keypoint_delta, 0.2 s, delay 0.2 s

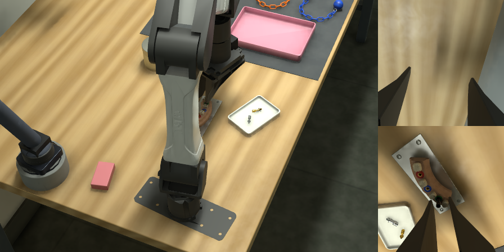R -17 982 953, 0 100 0, -70 0 71, 21. L -409 918 1283, 3 100 1, -86 2 51, 75. Camera 1029, -4 75 66, 100 5 0

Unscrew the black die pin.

R500502500469500487530501510 L500500500
